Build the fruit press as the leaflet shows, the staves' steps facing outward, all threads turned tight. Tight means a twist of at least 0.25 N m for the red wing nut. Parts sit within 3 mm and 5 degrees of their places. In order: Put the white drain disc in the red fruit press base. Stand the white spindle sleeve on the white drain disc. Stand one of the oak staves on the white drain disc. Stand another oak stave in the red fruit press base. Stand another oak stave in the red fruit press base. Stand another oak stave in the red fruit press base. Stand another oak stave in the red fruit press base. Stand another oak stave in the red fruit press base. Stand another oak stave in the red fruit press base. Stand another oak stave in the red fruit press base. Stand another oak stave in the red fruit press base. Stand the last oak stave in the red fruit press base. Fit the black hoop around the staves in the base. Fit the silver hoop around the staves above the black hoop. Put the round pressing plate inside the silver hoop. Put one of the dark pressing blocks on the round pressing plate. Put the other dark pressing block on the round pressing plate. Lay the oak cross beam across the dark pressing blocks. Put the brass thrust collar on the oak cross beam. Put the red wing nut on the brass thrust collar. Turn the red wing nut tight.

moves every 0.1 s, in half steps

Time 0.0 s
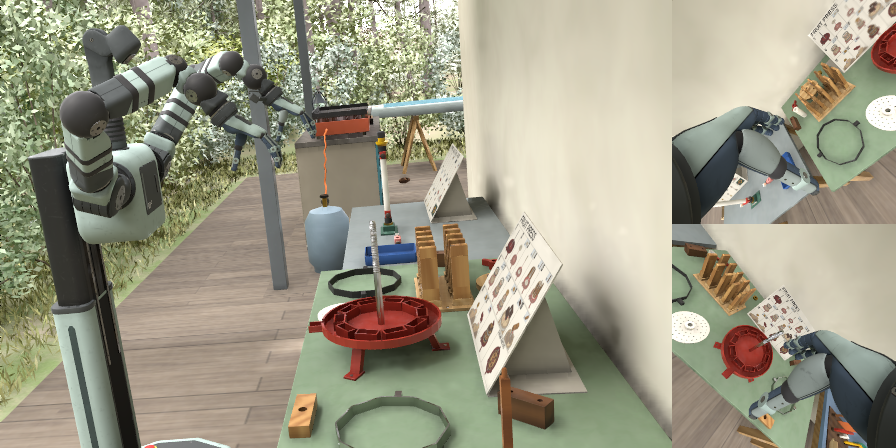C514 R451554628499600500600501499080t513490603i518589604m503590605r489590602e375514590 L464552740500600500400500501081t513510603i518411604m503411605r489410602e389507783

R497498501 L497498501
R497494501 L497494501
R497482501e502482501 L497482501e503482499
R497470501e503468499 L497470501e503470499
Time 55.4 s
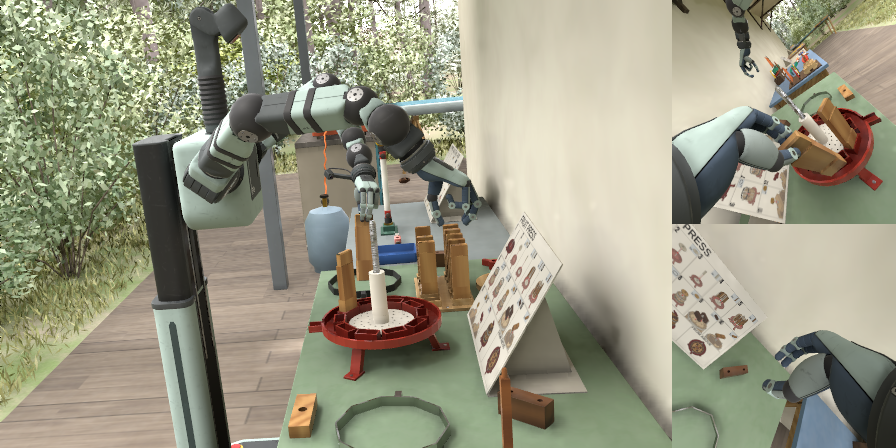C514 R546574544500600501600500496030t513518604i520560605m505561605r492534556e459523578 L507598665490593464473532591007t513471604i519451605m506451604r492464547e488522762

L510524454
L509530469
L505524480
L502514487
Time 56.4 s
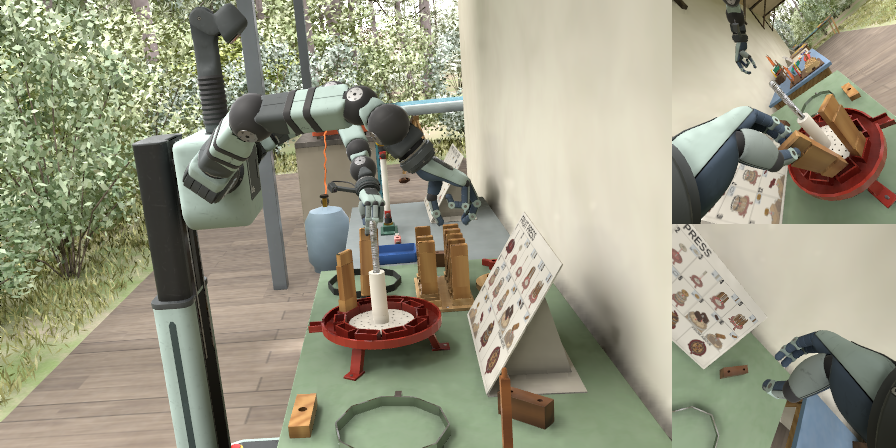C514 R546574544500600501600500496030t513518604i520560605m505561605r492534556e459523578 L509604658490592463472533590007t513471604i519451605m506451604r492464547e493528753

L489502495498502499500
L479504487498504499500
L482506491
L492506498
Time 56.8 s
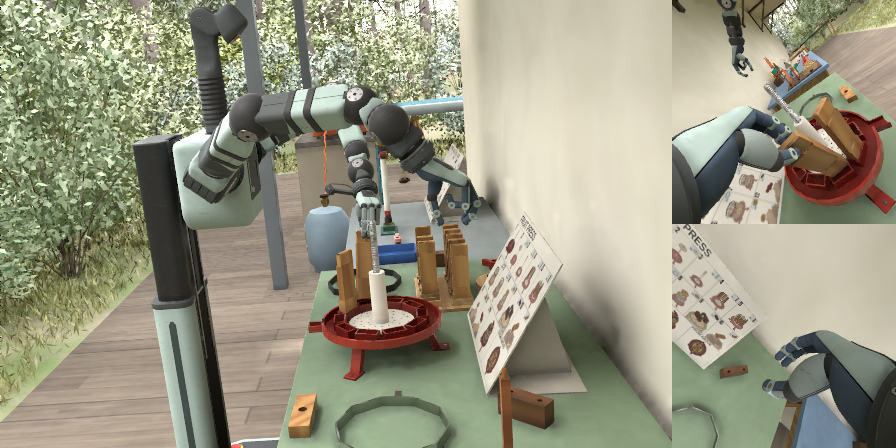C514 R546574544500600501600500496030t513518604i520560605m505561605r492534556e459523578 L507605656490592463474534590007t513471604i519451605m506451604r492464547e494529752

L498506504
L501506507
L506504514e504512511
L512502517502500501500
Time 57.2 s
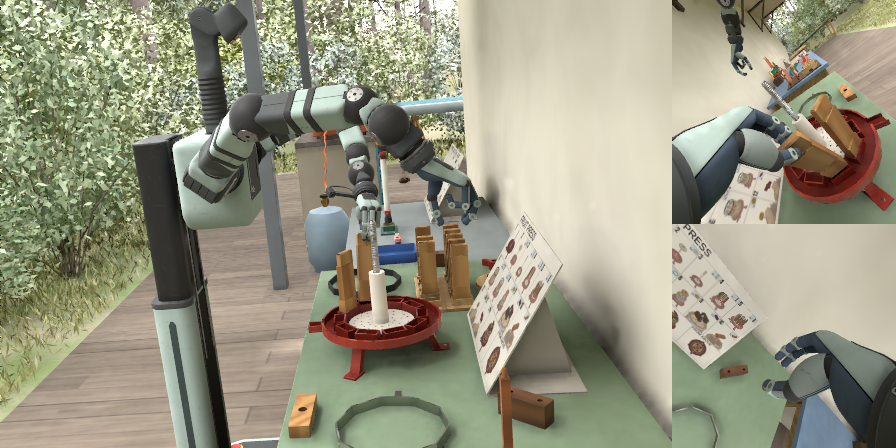C514 R546574544500600501600500496030t513518604i520560605m505561605r492534556e459523578 L508607657490592463474534590007t513471604i519451605m506451604r492464547e495530753

L517502506507502508500
L521500490515504514500
L517496471523502512500
L507496459528500503500
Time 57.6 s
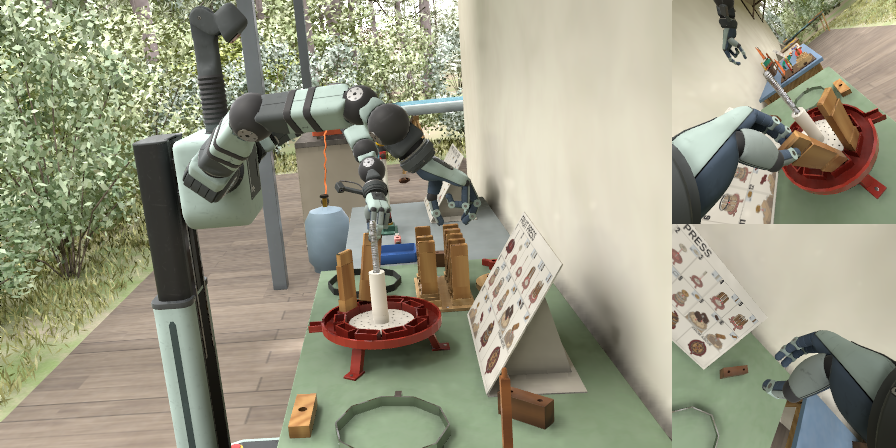C514 R546574545500600501600500496030t513518604i520560605m505561605r492534556e459523578 L512607655482595473473522594007t513471604i519451605m506451604r492464547e495528746

L490498457526502493500
L479502462523502485500
L471506470521500481500
L468512475515500483500
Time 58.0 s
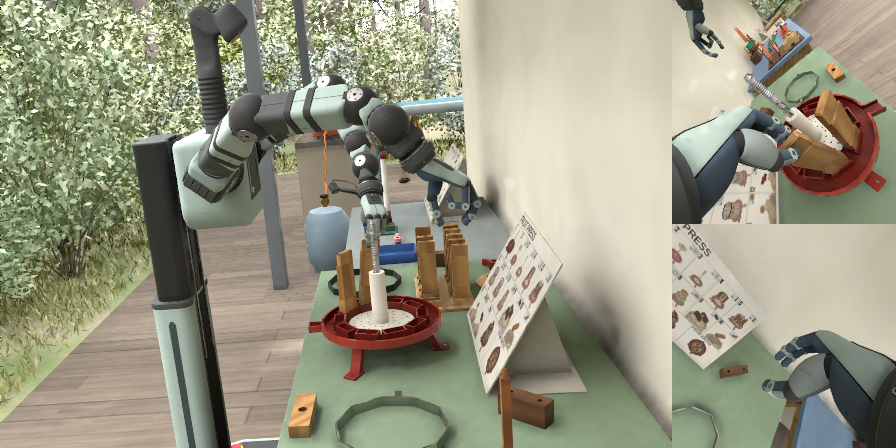C514 R546574544500600501600500496030t513518604i520560605m505561605r492534556e459523578 L509609647491599491475506597007t513471604i519451605m506451604r492464547e491521731

L476516486508500488500
L487516494
L496508500500500500500
hold
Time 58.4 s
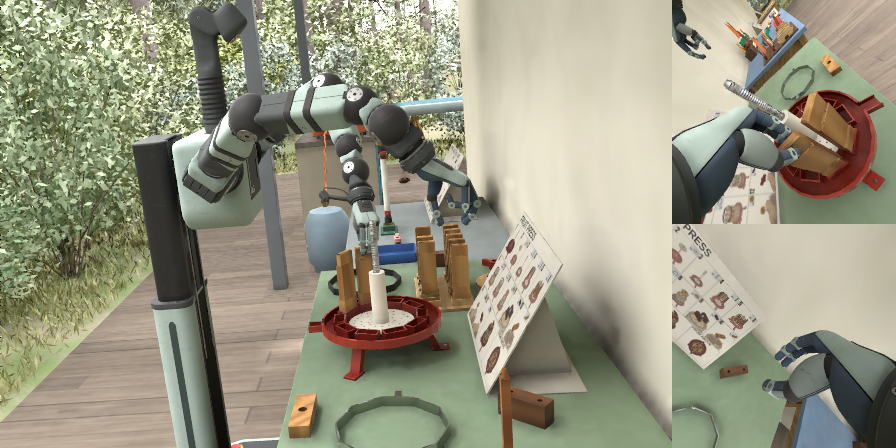C514 R546574544500600501600500496030t513518604i520560605m505561605r492534556e459523578 L506612644495600495475504597007t513471604i519451605m506451604r492464547e490521725

hold
hold
Lt502488496i499506498m499505498
L498494504t501496499i500502499m500502499
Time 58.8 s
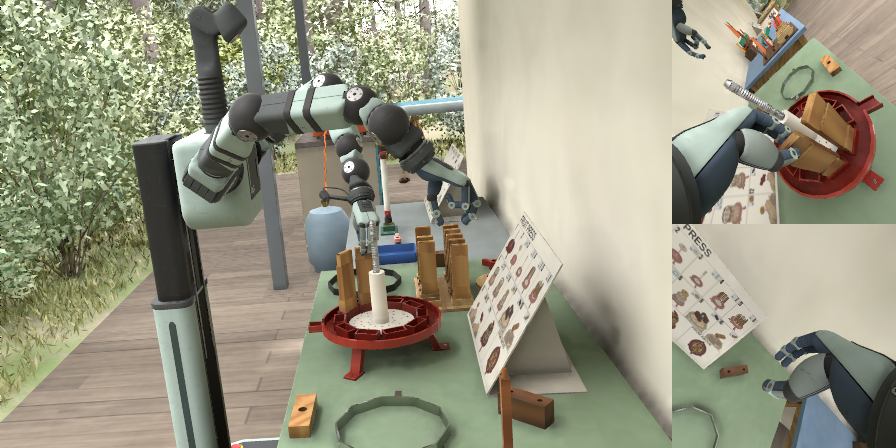C514 R546574544500600501600500496030t513518604i520560605m505561605r492534556e459523578 L506612644495600495475504597007t513471604i519451605m505451604r492464547e490521725

L498476504t500501500i500499500m500499500
L500458504
L504450509t500501500i500499500m500499500
L513454518501502498500
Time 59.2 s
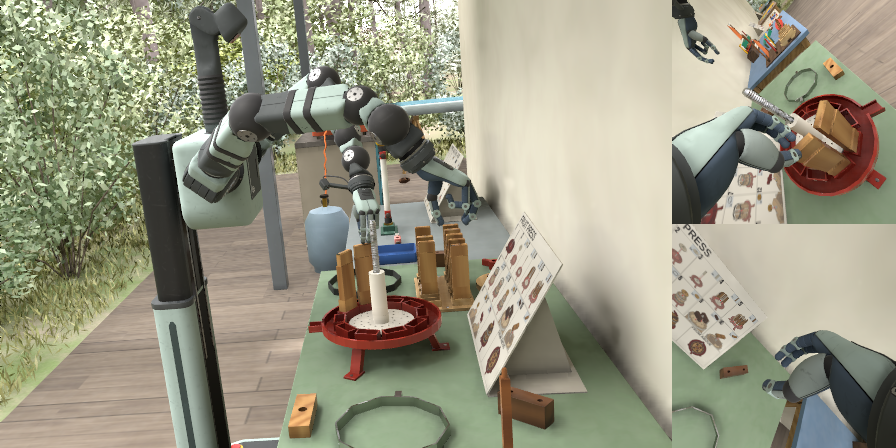C514 R546574544500600501600500496030t513518604i520560605m505561605r492534556e459523578 L507603646495600495475504597011t513473604i520450605m505450605r492464547e488517728

L538474541502504496500t500503500i500496500m500497500r500501502
L563496565502506492500t500507500i500493500m500493500r500501504
L579510584503510490500t500509500i500491500m500491500r500502505e515518550
L586516592504512488500r500501505e517522551
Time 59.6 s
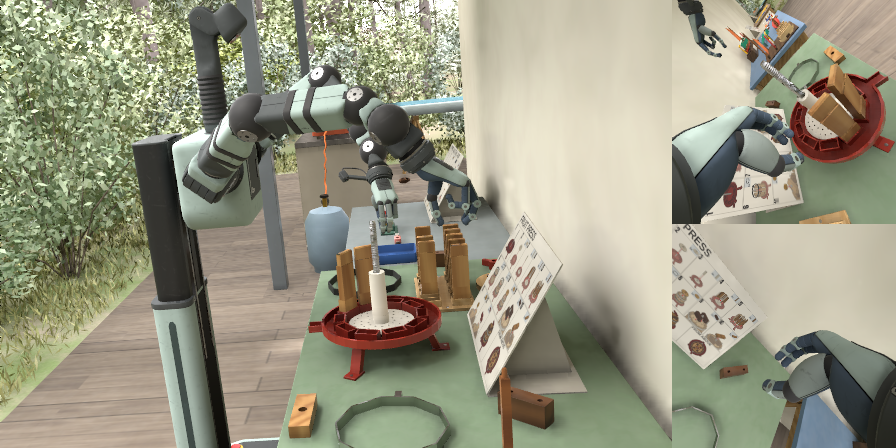C514 R546574544500600501600500496030t513518604i520560605m505561605r492534556e459523578 L521603660501600497481503598025t513480604i520442605m506442605r492466551e489516737

L586518592504512487500r500501504e514524543
L585520590504514484500r500500503e513526536
L584522591504516482500e515530532
L586522592504514482500
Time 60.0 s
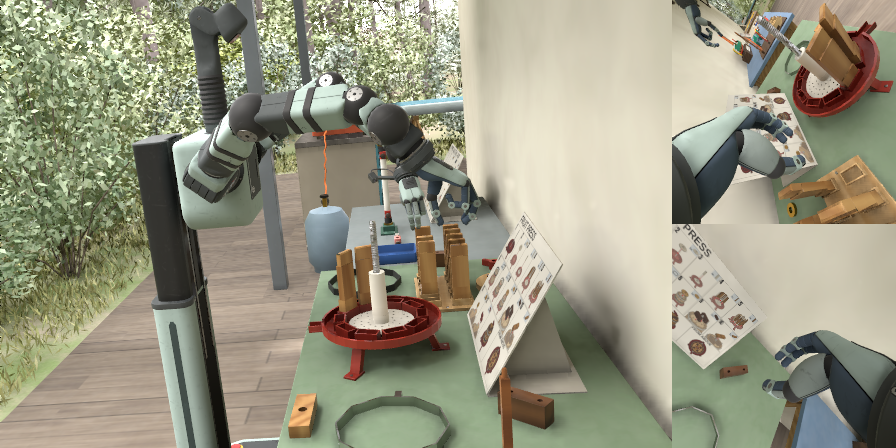C514 R546574544500600501600500496030t513518604i520560605m505561605r492534556e459523578 L539607677511599499491502600030t513482604i520440605m506440605r492466555e491521746

L586524592504514484500
L584528591503514486500
L579528587502510487500
L574528580501508489500
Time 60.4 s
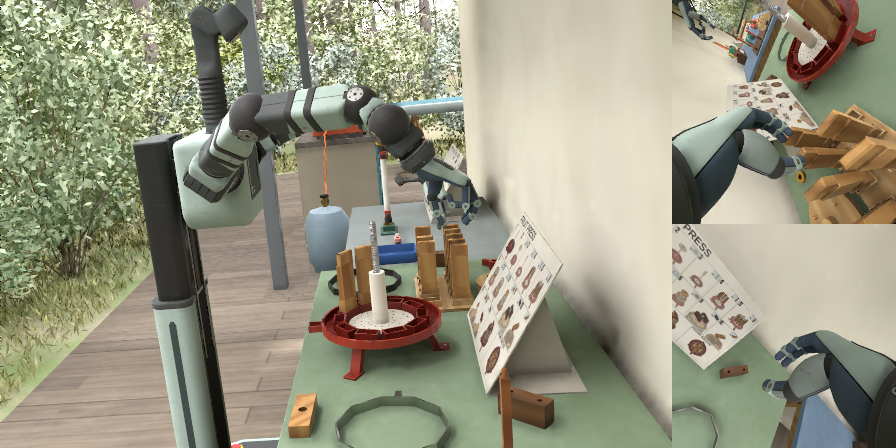C514 R546574544500600501600500496030t513518604i520560605m505561605r492534556e459523578 L558612696522598499501501600030t513482604i520440605m506440605r492466555e495531751

L556526562500506491500
L537522543501504494500
L519518525
L506514510
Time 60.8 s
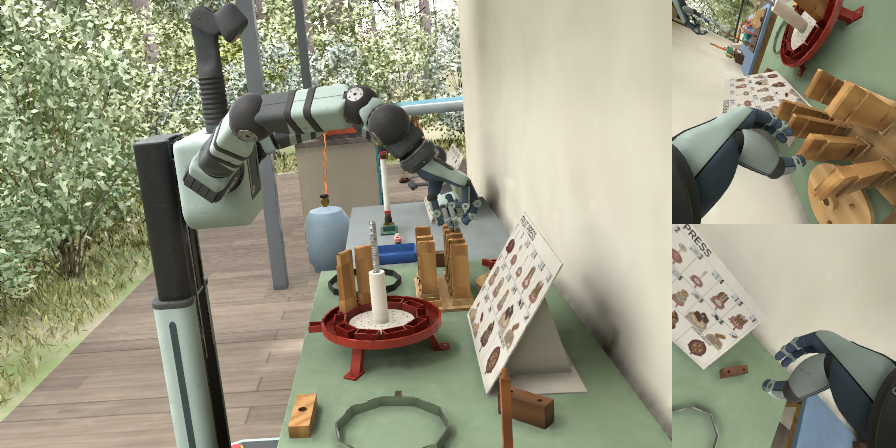C514 R546574544500600501600500496030t513518604i520560605m505561605r492534556e459523578 L567618706526597499504500600030t513482604i520440605m506440605r492466555e498540752

L499508502
hold
hold
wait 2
L497512501t500497500i500503500m500502500
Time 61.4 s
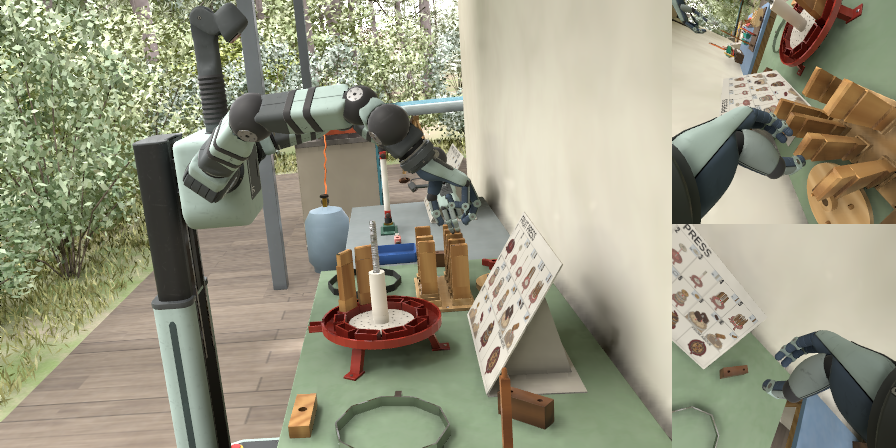C514 R546574544500600501600500496030t513518604i520560605m505561605r492534556e459523578 L568619706526597499504500600030t513482604i520440605m506440605r492466555e498541752

L496528500499502497500t500495500i500504500m500504500
L496534500i500504500
L497528501t500496500i500504500m500504500
L497514501t500497500i500504500m500504500
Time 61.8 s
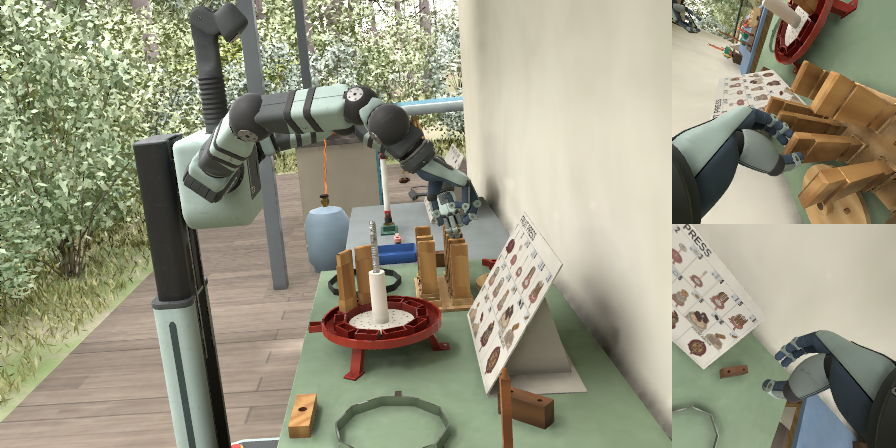C514 R546574544500600501600500496030t513518604i520560605m505561605r492534556e459523578 L568625706527596498505500600021t513477604i520444605m506444605r492466555e499545752

Lt500497500i500504500m500504500
Lt499497500i500504500m500504500
Lt499497500i500505500m500504500
Lt500496500i500505500m500504500
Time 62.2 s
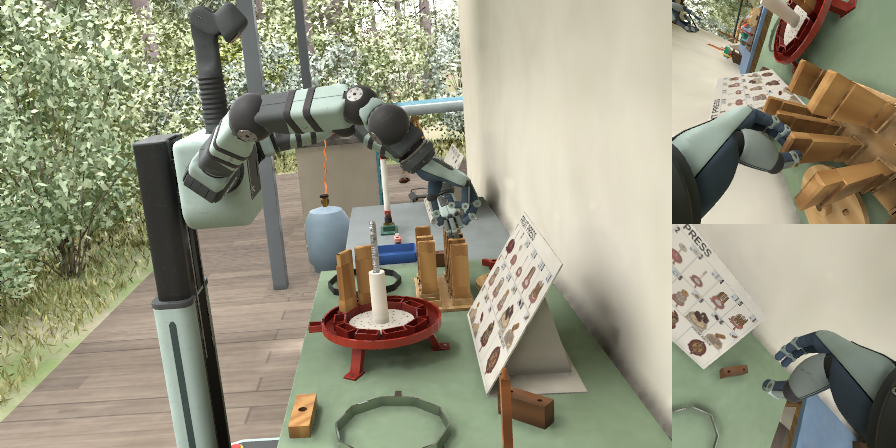C514 R546574544500600501600500496030t513518604i520560605m505561605r492534556e459523578 L568626706527596498505500600012t513474604i520449605m506449605r492466555e499546752

Lt500496500i500505500m500504500
Lt500501500i500501500m500504500
Lt500496499i500502499m500501500
Lt501489496i499504498m499503498r500500499
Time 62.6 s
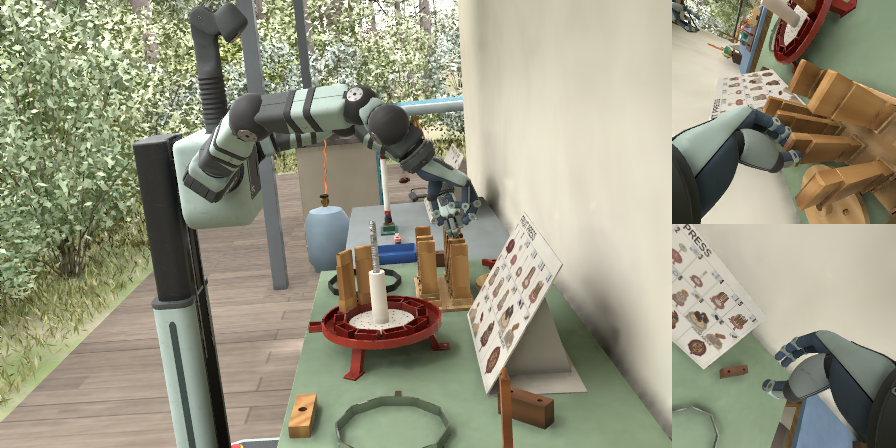C514 R546574544500600501600500496030t513518604i520560605m505561605r492534556e459523578 L568626706527596498505500600009t512474605i520452605m506452605r492466555e499546752

Lt502482494i499507497m499505497r500500497
Lt502482494i498508497m499506497
Lm500507497
L496496503t502484495i498509497r500500498
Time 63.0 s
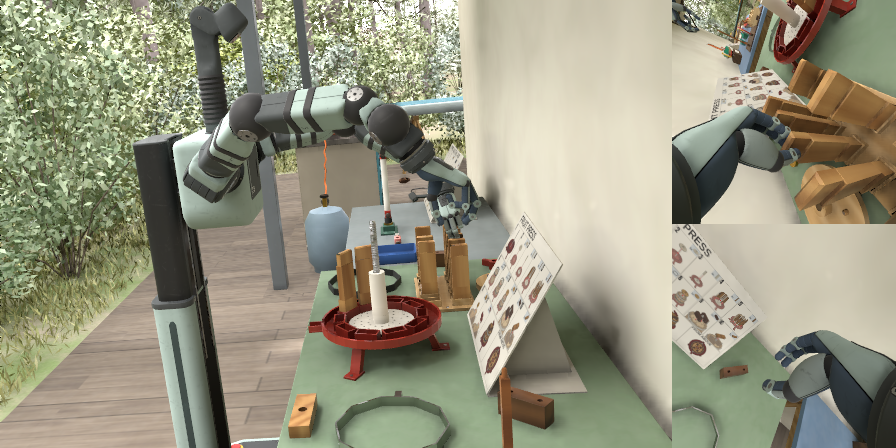C514 R546574544500600501600500496030t513518604i520560605m505561605r492534556e459523578 L568626706527596498505500600007t513471604i519452605m505451605r492466552e499546752

L496480503r500500498
L499460502r500500498
L497432501
L497408501m499507496r500500498
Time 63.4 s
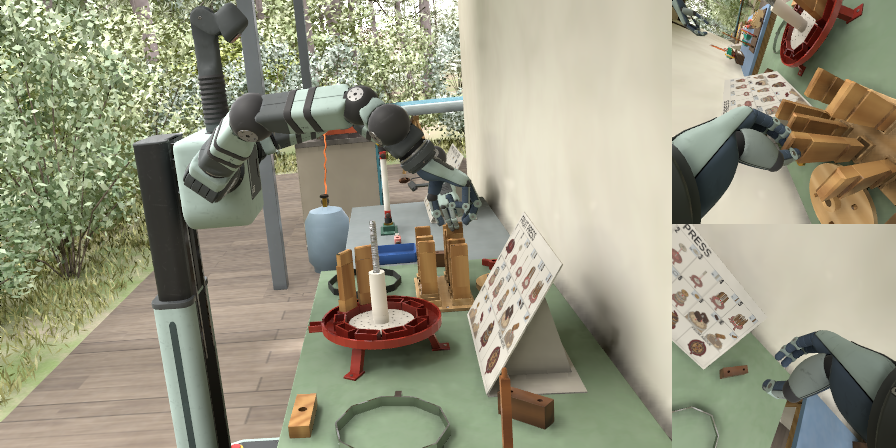C514 R547574544500600501600500496030t513518604i520560605m505561605r492534556e459523578 L568615706527596498505500600007t513471604i520452605m506451605r492466550e498540752

L497388501496502503500
L496380500493506505500
L493376496492508507500r500499499
L488380492491510509500
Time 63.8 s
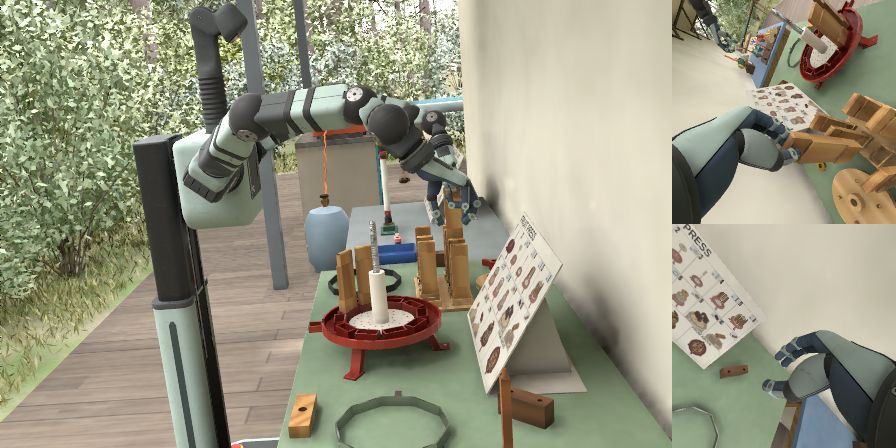C514 R546574544500600501600500496030t513518604i520560605m505561605r492534556e459523578 L567589705523597493509505599007t513471604i520452605m505452604r492466548e494529754

L481394479489512508500
L474416467488512510500
L462456454488510510500t501484494m500507497r500499499
L454496441491510509500
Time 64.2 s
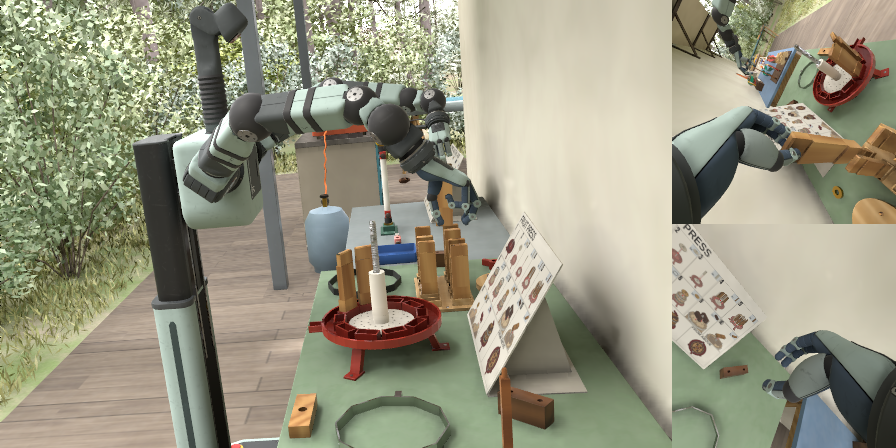C514 R546574544500600501600500496030t513518604i520560605m505561605r492534556e459523578 L560576696515597484517514598007t512471604i520452605m505452605r492465548e492525754

L444526429490512511500
L438542419487514513500
L435548416487514513500e518534487
L434550413487514513500
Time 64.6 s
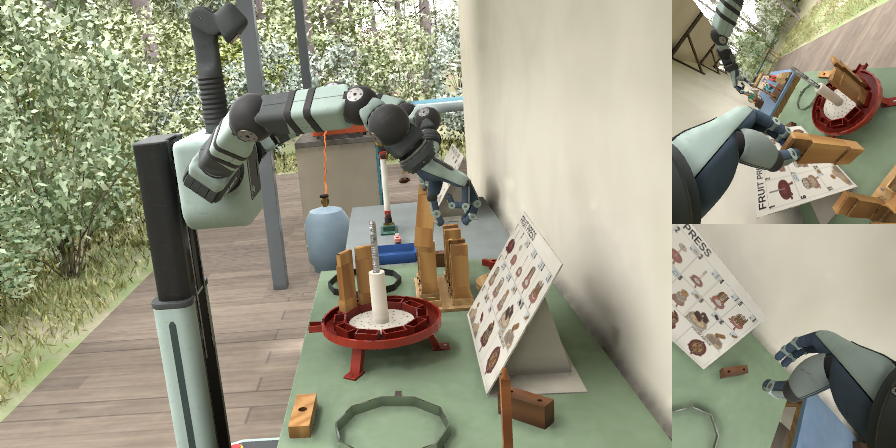C514 R546574544500600501600500496030t513518604i520560605m505561605r492534556e459523578 L547585678504597474525524594007t512471604i519452605m506451605r492464547e494528751

L434550413487514512500
L435548416490512511500
L443548427491510509500
L452550440495506506500
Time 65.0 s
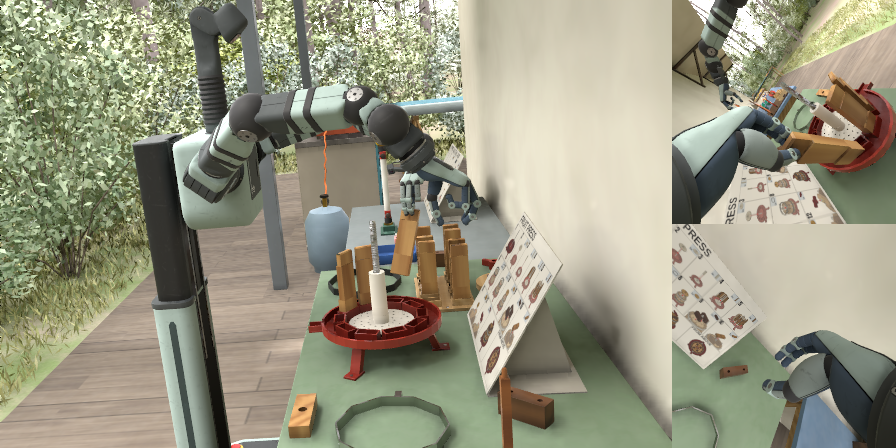C514 R546574544500600501600500496030t513518604i520560605m505561605r492534556e459523578 L534596660494595468531532590007t512471604i519452605m506451605r492464547e498536744

L466544456496504503500
L479536470497502501500
L489526481
L492516489
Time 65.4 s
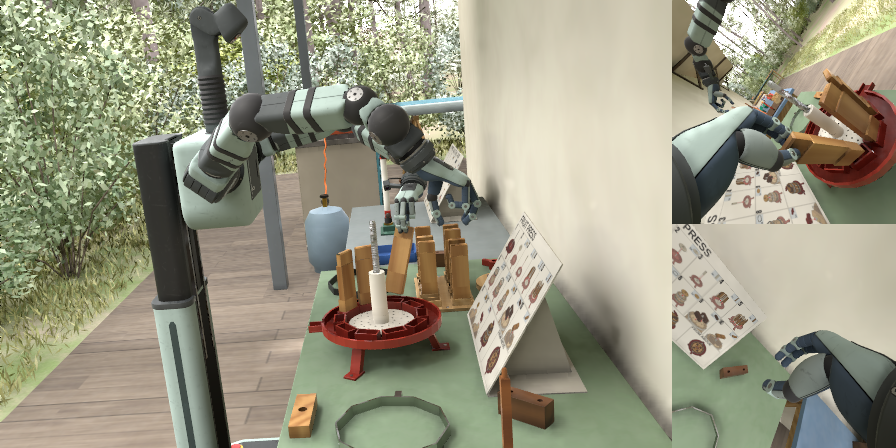C514 R546574544500600501600500496030t513518604i520560605m505561605r492534556e459523578 L531604653493594467531534589007t512471604i519452605m506451605r492464547e499541739

L496506496
hold
hold
hold
hold
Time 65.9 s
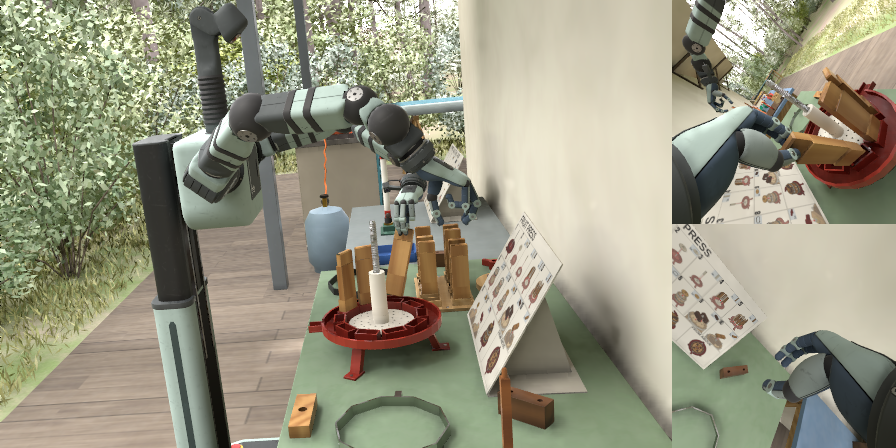C514 R546574544500600501600500496030t513518604i520560605m505561605r492534556e459523578 L531604652493594467531534589007t512471604i519452605m506451605r492464547e499541738

L485498499500496500500t503485494
L477500497502492501500
L483502498
L493504501500498500500
